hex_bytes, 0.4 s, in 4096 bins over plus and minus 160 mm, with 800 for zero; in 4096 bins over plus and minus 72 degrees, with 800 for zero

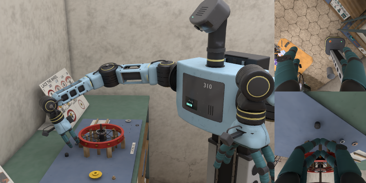R -305 613 1200, 37 91 17, -42 0 91, 0, tips 19 -6 131, 19 6 132, -19 7 131, -19 -6 131. L 244 390 591, 0 100 0, -57 0 82, 112, tips 19 66 131, 19 -66 131, -19 -66 131, -19 66 131. Base. Camera 683, -1 30 95, 100 2 0

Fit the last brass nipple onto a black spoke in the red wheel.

7DD7FA80A800800800FFF8008008008008107FE800800800800800800800800800800800800000800800800800800800800800800800800800800800800
